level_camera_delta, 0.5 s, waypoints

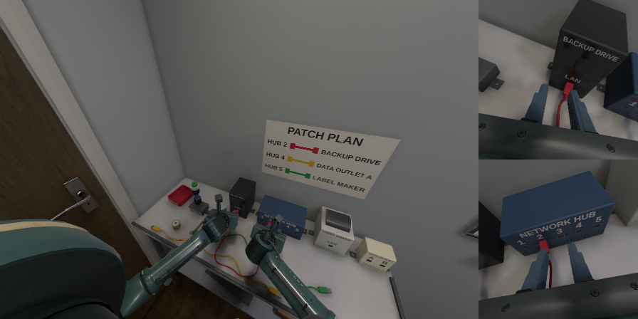R 138 587 378, 40 62 68, 87 -1 -50, 31. L -44 585 464, 18 59 79, 97 0 -22, 31. Base. Camera 1436, 0 55 83, 100 0 0

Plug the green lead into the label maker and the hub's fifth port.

R553510430501535499500 L443510484500430500500
